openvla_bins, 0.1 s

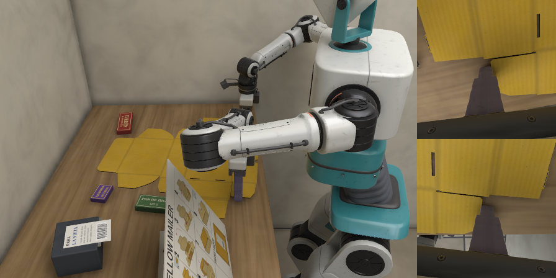R 147 -42 1530, 3 81 58, 14 -58 80, 0. L 90 175 1189, 2 87 49, 15 -48 86, 0. Base. Camera 804, -3 -84 -54

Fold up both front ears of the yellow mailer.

128 128 128 128 128 128 0 128 123 126 131 128 127 0 128 128 128
